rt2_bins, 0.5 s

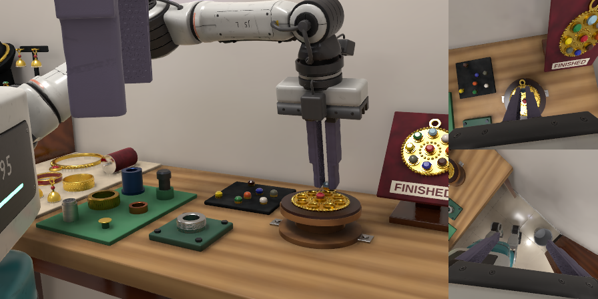R 309 -208 303, 0 0 -100, 0 -100 0, 128. L 555 261 81, 12 19 -98, 84 -55 0, 12. Base. Camera 357 -511 331, 4 97 -24, 100 -5 -3

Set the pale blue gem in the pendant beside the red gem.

0 128 128 128 128 128 128 0 128 128 120 128 128 128 255 128 128 128
